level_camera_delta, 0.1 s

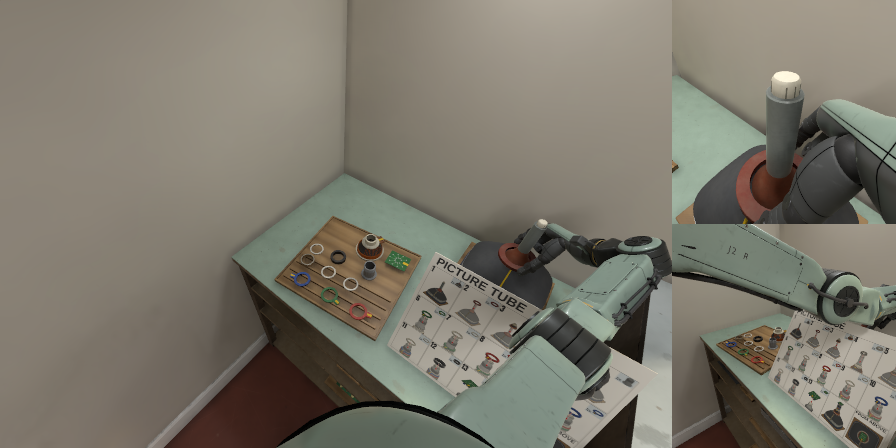R 519 664 516, -48 86 15, 31 1 95, 65, tips 21 -3 149, 19 109 150, 8 54 76, -13 51 67. Base. Camera 819, 0 72 69, 100 0 0

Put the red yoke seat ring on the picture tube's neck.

R499500500500500500485t501510501i500490501m500500500r500500500 B500500500
